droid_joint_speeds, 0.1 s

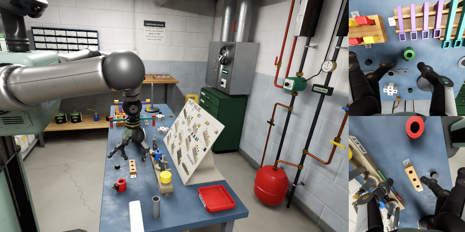R joints 105 23 -112 117 -70 4 24, 434 -76 87, 1 -1 -100, -93 36 -1, 61, tips 0 -40 145, 23 102 129, 0 38 147, -23 102 129. L joints 116 68 -136 53 -79 21 -26, 463 699 117, 0 -1 -100, 17 99 -1, 47, tips 0 33 145, 23 -102 129, 0 -32 147, -23 -102 129. Torso joints 745. Base. Camera 387 -840 564, 26 90 -35, 96 -26 5

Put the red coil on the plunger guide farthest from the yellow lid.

[0.00, -0.01, 0.00, -0.01, 0.00, 0.01, 0.00, 0.52, 0.000, 0.000, 0.000, 0.000, 0.000, 0.000, 0.000, 0.000, 0.000, 0.000, 0.000, 0.000, -0.02, -0.02, 0.00, -0.03, 0.01, 0.03, -0.01, 0.63, 0.000, 0.000, 0.000, 0.000, 0.000, 0.000, 0.000, 0.000, 0.000, 0.000, 0.000, 0.000, 0.000, 0.000, 0.000, 0.00]
